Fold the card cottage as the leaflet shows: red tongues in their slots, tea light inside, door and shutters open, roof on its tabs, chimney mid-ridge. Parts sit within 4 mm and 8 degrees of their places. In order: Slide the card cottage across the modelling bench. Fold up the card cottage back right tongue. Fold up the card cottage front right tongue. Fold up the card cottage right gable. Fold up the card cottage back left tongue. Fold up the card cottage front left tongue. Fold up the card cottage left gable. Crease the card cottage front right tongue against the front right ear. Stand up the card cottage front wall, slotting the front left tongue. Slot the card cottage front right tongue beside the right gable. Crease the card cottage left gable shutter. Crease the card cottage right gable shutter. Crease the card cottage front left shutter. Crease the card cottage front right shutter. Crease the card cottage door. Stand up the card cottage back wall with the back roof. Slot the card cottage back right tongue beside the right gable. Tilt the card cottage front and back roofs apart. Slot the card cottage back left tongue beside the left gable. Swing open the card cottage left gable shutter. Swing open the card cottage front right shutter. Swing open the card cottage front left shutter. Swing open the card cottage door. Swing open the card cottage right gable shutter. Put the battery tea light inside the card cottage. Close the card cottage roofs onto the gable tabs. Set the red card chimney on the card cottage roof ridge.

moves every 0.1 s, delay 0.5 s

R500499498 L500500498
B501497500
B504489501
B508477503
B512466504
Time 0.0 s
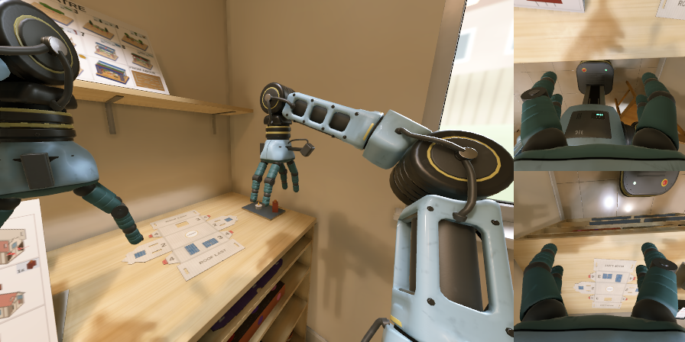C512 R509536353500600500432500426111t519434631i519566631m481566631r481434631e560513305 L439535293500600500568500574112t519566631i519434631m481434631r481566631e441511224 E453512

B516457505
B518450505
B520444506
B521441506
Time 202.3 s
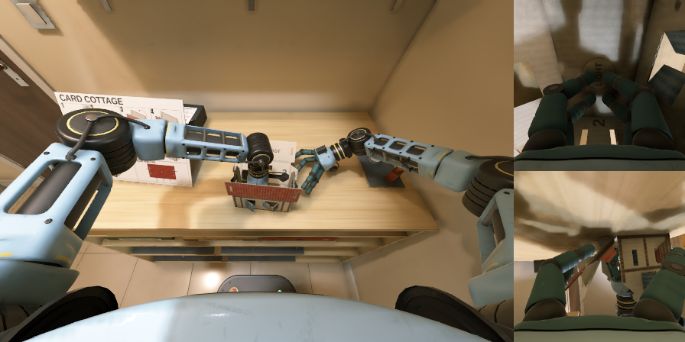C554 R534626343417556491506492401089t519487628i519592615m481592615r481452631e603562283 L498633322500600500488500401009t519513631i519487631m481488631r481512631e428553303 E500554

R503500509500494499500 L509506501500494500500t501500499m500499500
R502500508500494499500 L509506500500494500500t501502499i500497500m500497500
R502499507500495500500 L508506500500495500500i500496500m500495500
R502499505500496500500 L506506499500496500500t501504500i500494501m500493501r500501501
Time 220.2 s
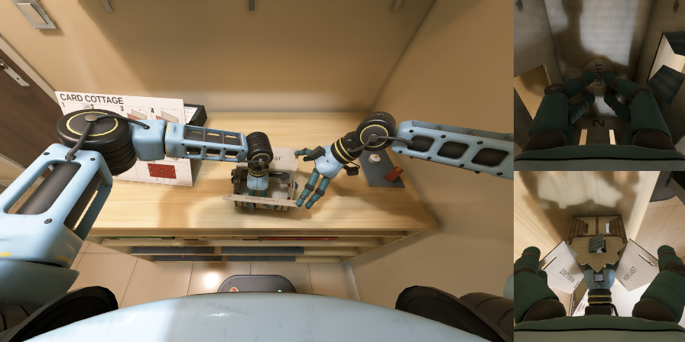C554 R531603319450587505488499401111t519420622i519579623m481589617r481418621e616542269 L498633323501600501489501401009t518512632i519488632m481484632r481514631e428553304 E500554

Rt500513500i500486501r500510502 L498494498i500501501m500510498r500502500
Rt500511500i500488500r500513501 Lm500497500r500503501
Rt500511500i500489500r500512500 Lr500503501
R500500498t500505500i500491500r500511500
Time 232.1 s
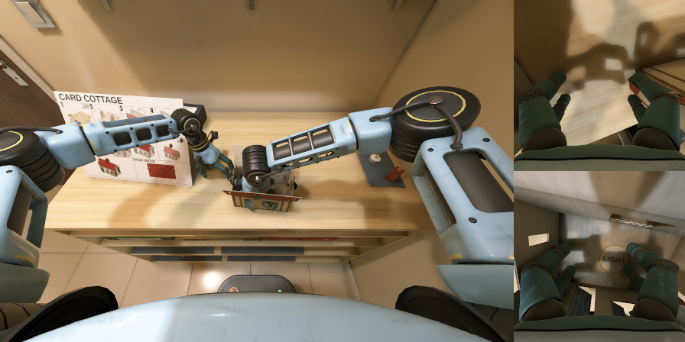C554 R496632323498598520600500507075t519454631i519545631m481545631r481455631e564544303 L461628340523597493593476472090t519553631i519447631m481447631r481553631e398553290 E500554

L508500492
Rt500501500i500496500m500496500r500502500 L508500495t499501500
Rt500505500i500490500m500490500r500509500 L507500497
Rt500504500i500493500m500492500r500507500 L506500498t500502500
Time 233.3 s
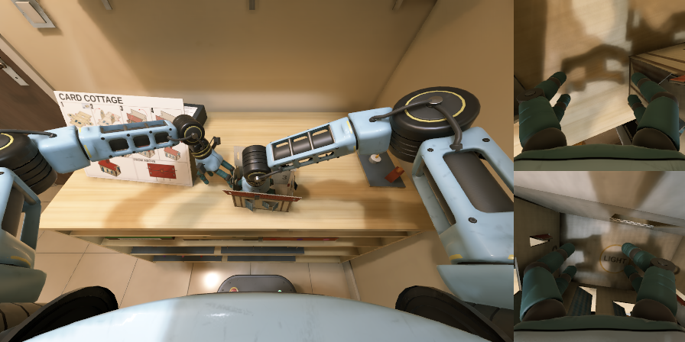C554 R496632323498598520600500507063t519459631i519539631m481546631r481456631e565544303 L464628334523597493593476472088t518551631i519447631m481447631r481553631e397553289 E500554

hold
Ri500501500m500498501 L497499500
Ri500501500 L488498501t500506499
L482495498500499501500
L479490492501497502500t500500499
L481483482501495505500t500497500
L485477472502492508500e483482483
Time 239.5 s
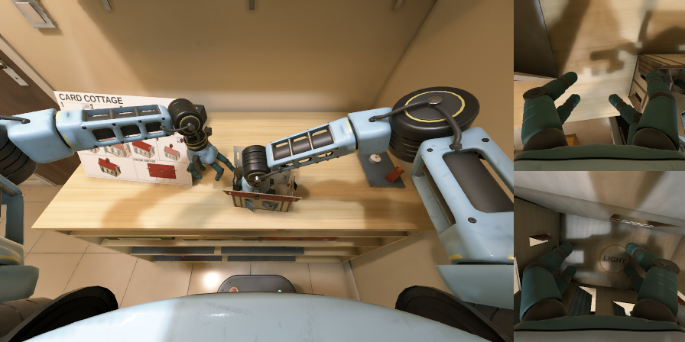C554 R496632323499598520600500507071t519456632i519544631m481546631r481456631e564544303 L457616333507600499599493489093t521571629i519462631m481462631r481523631e394545288 E500554

L504520438500490505500e489504487
L508525440499487505500e496506495
L515522448499483504500e504506505
L522515457499480503500e511505514
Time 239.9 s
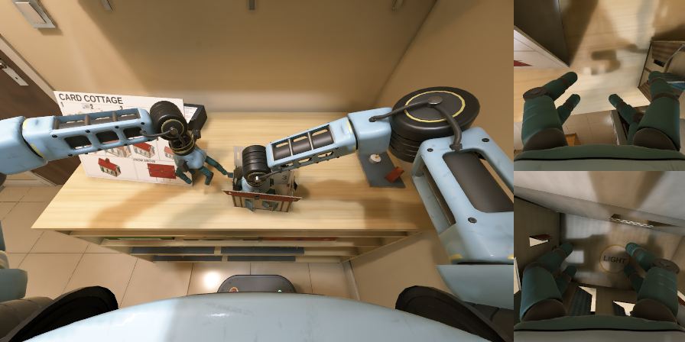C554 R496632323499598520600500507071t519456632i519544631m481546631r481456631e565544303 L452614323507600500599493490095t522573628i519462631m481462631r481523631e386544280 E500554

L527508466499478502500
L530504473499476501500
L531501476499476500500
L532500478500476499500
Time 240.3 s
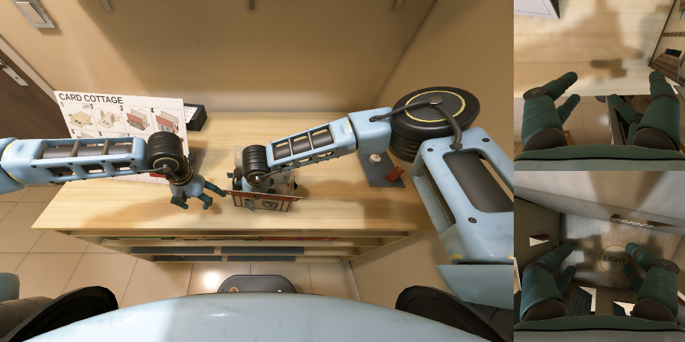C554 R496632323499598520600500507071t519456632i519544631m481546631r481456631e565544303 L453621304502600501600498503095t522573628i519462631m481462631r481523631e384546277 E500554

L532500480500476499500
L532500483501475498500
L532500486502476498500
L531500489503476497500
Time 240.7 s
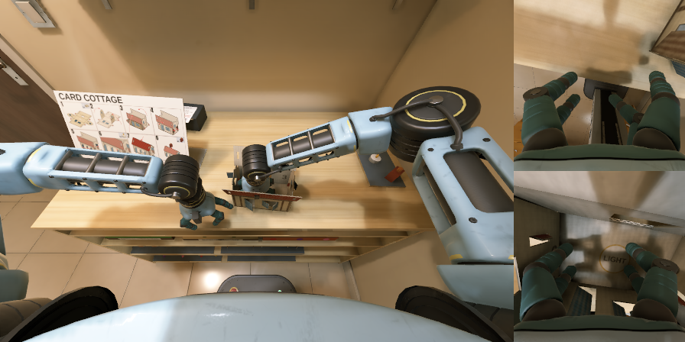C554 R496631323499598520600500507071t519456632i519544631m481546631r481456631e565544303 L462623294500600501596500529095t522573628i519462631m481462631r481523631e390547284 E500554

L531500492504476497500
L531500493504476496500
L531500494504476496500
L532500494505477496500e533505515
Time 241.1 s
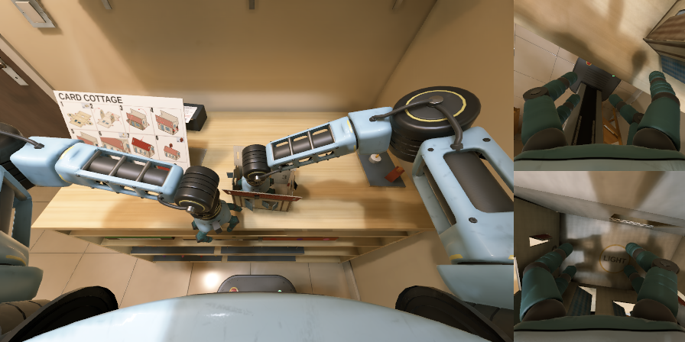C554 R496631323499598520600500507071t519456632i519544631m481546631r481456631e564544303 L473623288500600502585499553095t522573628i519462631m481462631r481523631e399549291 E500554

L531501495505477496500
L531501495505477496500
L531501495505476496500
L531500494505476496500
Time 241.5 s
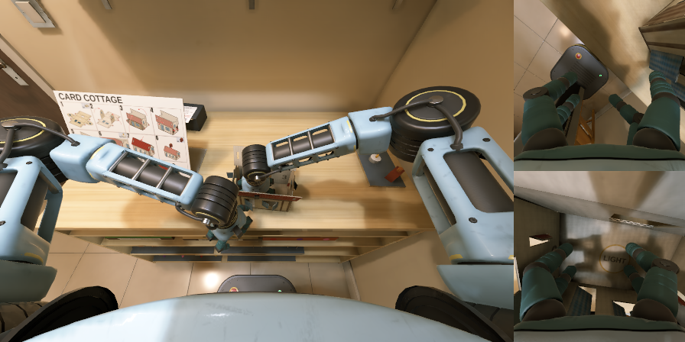C554 R496631323499598520600500507071t519456632i519544631m481546631r481456631e564544303 L483623285503600507567493574095t522573628i519462631m481462631r481523631e408552297 E500554

L531500494505476496500
L530500495505477497500
L527500496504480497500
L523500496504483497500
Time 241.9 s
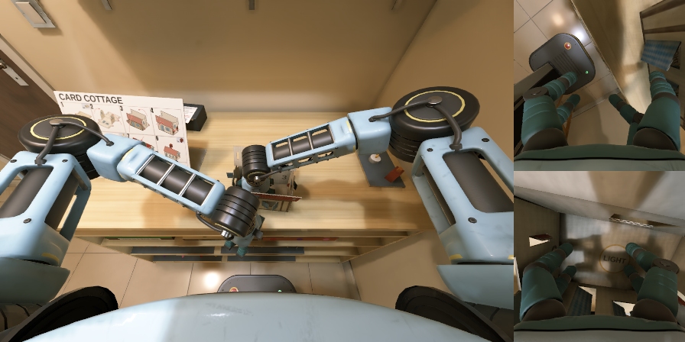C554 R496632323499598520600500507071t519456632i519544631m481546631r481456631e564544303 L493623284504599513545486588095t522573628i519462631m481462631r481523631e420554301 E500554

Rm500499500 L515500497
hold
hold
Rt500498500i500502500m500500501r500499501
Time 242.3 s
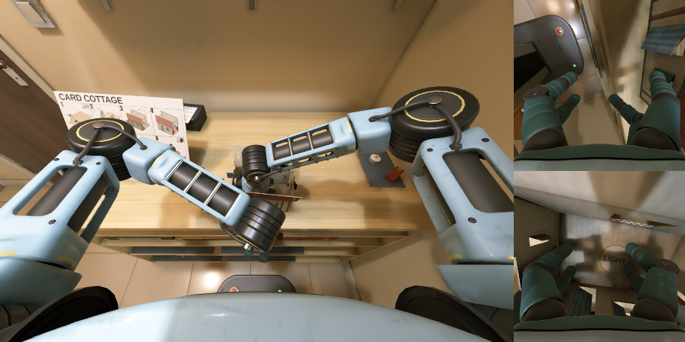C554 R496632323499598520600500507071t519456632i519544631m481546631r481456631e564544303 L501623283503598519523481595095t522573628i519462631m481462631r481523631e429557303 E500554

hold
hold
Rr500498501
hold
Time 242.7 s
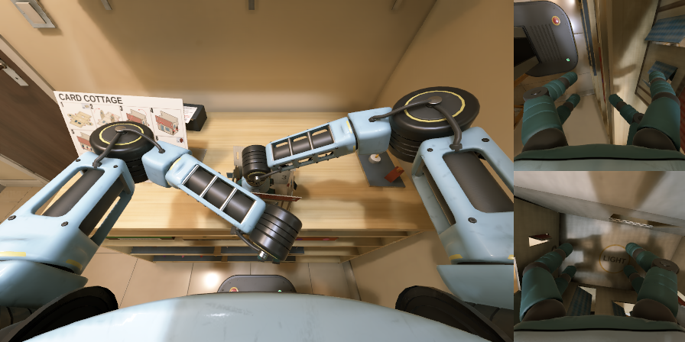C554 R496632323498598520600500507072t519456632i519544631m481546630r481456631e564544303 L506623282503597522511478597095t522573628i519462631m481462631r481523631e437559303 E500554

L499500500
hold
Rm500500501
hold
Rr500497501
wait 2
Rr500497500 L505502505500499500500
L511504509
L516505509
L517504506
L517502502501500500500
Rr500496501 L516501499
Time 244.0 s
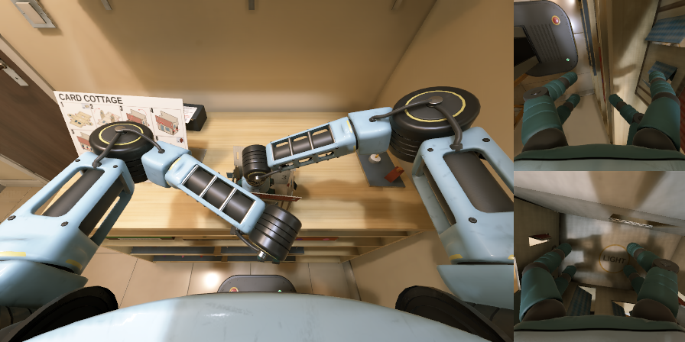C554 R496632323498598520600500507074t519454632i519545631m481545631r481455631e564544303 L506623282503597522511478597095t522573628i519462631m481462631r481523631e437559303 E500554

L516500497502500500500t501502499
L516500496t502503498
L516501497t503504497
Rr500496500 L516501499501500499500
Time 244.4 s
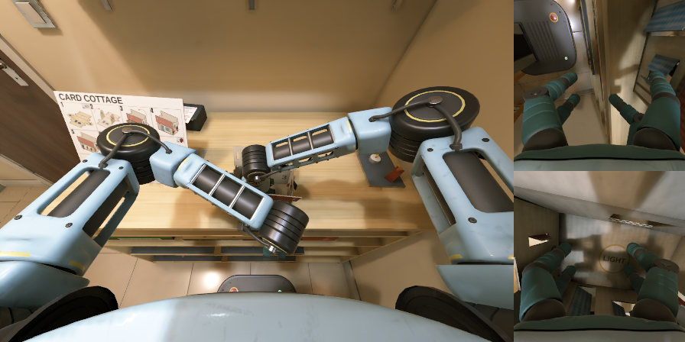C554 R496632323499598520600500507074t519454632i519545631m481545631r481455631e564544303 L511625285502598522511478597095t522573628i519462631m481462631r481523631e441560303 E500554

L515501502t502503498
L514500505501500499500t502503498
Lt502504497
L505500503t502503497
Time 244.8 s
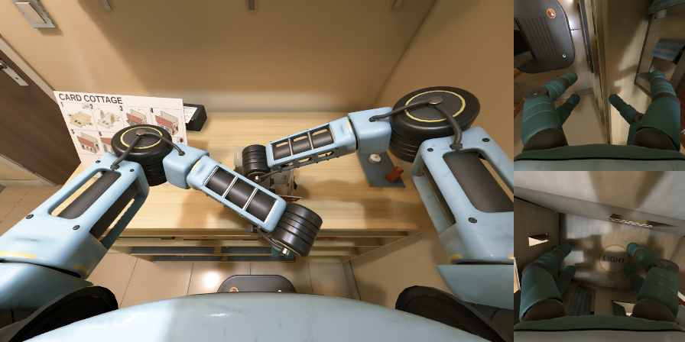C554 R496632323498598520600500507074t519454632i519545631m481545631r481455631e564544303 L515625284502597524511476597096t523574627i519462631m481462631r481523631e446561302 E500554

hold
Rr500495500 L501500501t500505497
L498500494
L495500487
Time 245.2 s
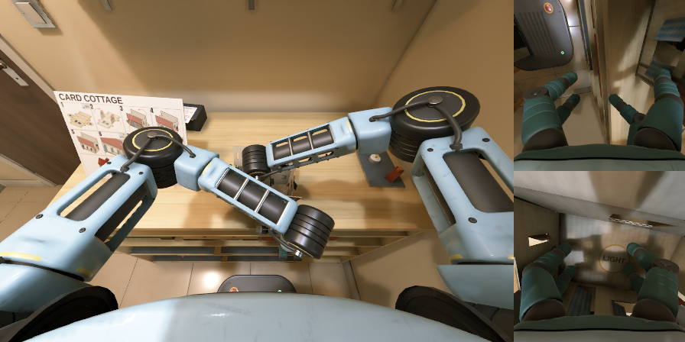C554 R496632323499598520600500507074t519454632i519545631m481545631r481455631e564544303 L521625284502597524510476596098t527577625i519462631m481462631r481523631e451561302 E500554

Rm500501500 L489499484
L484499484499501500500t501502498
L479499490t501502498
L477499496498500501500
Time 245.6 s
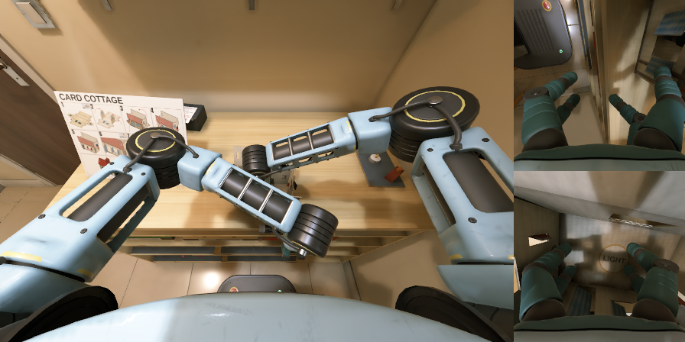C554 R496632323499598520600500507074t519454632i519545631m481545631r481455631e564544303 L522625285503597525509475596097t529576624i519462631m481462631r481523631e451561302 E500554

Rm500502501 L482499499
L489500500
hold
hold
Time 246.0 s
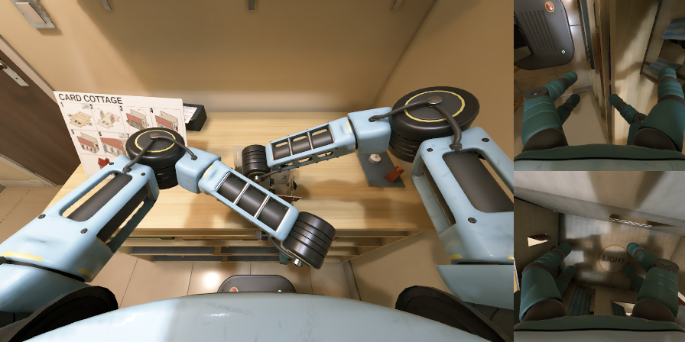C554 R496632323499598520600500507074t519454632i519545631m481545631r481455631e564544303 L518625280503597524510475596102t529581621i519462631m481462631r481523631e449561302 E500554

hold
Rm500502501r500495501
Lt494492507
Lt490486510
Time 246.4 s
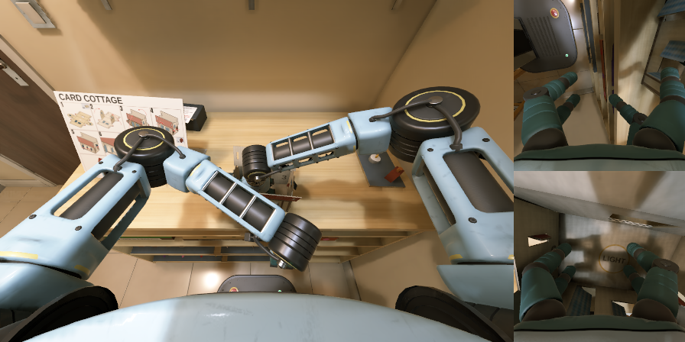C554 R496632323499598520600500507074t519454632i519545631m481545631r481455631e564544303 L513625279502597523510477597103t530582620i519462631m481462631r481523631e445561302 E500554

Lt490486509
hold
Rr500494500 Lt497496502
Rm500503500 Lt499498501
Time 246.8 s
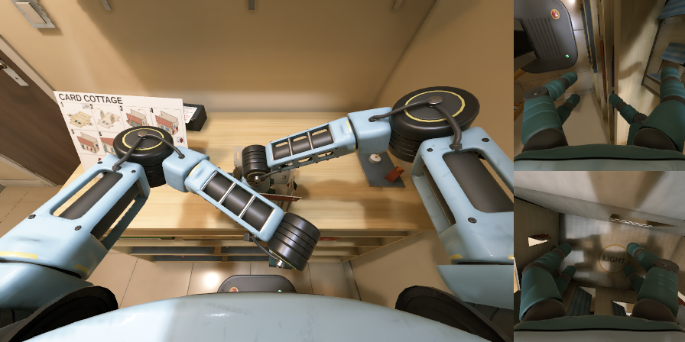C554 R496632323499598520600500507074t519454632i519545631m481545631r481455631e564544303 L513625279502597523510477597102t529581621i519462631m481462631r481523631e445561302 E500554

hold
hold
hold
hold
